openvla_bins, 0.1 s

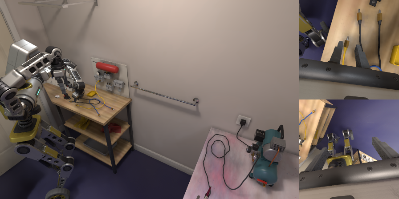R -503 -77 1040, 1 82 57, 28 55 -79, 110. L -683 5 1637, -45 60 67, 41 -53 74, 31. Base. Camera 1784, -1 -82 -57

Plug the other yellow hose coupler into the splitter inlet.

128 128 128 128 128 128 255 128 128 128 128 128 128 71 128 128 128
